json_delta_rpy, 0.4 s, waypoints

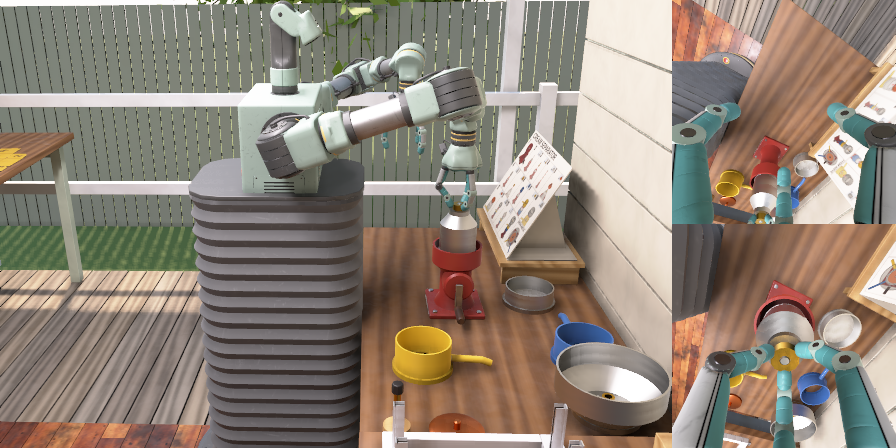R 447 -1 287, 0 0 -100, 99 -10 0, 27, tips 0 -21 146, 21 11 147, -18 11 146. L 339 329 349, 0 0 -100, 51 86 0, 108, tips 0 62 147, 54 -31 147, -54 -31 147. Base. Camera 210 -1627 861, -4 93 -36, 100 4 -1

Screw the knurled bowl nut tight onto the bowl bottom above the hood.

{"right": {"position": {"x": 0.4, "y": 0.4, "z": 0.0}, "rotation": {"roll": 0.1, "pitch": -0.3, "yaw": -54.0}, "grip": 0.09, "thumb": {"thumb_x": 0.0, "thumb_y": 10.1, "thumb_z": -4.2}, "index": {"index_x": -15.0, "index_y": -6.0, "index_z": -6.0}, "middle": {"middle_x": 12.0, "middle_y": -8.0, "middle_z": -6.0}}, "left": {"position": {"x": 0.0, "y": -0.5, "z": -0.1}, "rotation": {"roll": 0.1, "pitch": 0.3, "yaw": 0.0}, "thumb": {"thumb_x": 0.0, "thumb_y": 0.2, "thumb_z": 0.0}, "index": {"index_x": 0.2, "index_y": -0.1, "index_z": -0.1}, "middle": {"middle_x": 0.0, "middle_y": 0.1, "middle_z": 0.1}}, "base": {"forward": -0.6, "left": 0.0, "turn_left": 0.0}}
